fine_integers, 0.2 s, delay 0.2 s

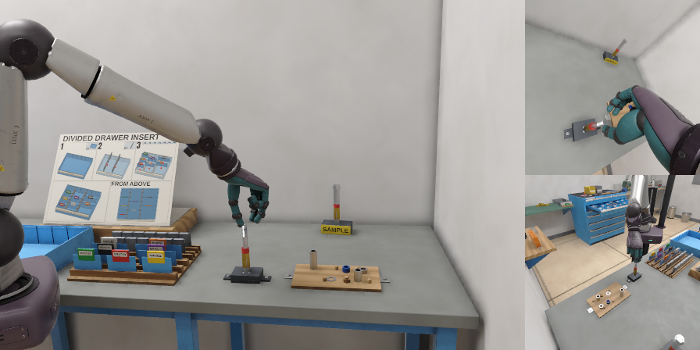R 576 34 151, 0 0 -100, 95 32 0, 27, tips 15 26 124, 24 68 125, 6 68 125, -10 40 66, -21 39 60. Base. Camera 247 -913 473, 36 91 -21, 93 -37 -4
57597,3361,15066,18244,25545,26,2689,1477,2590,12448,2360,6760,12490,649,6798,12532,-983,4042,6610,-2108,3936,5965,0,0,0

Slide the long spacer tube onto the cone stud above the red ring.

66449,1326,13916,18248,25571,8,2715,1500,2534,12399,2358,6768,12488,646,6806,12529,-988,4043,6542,-2079,3940,5979,-9,30,0
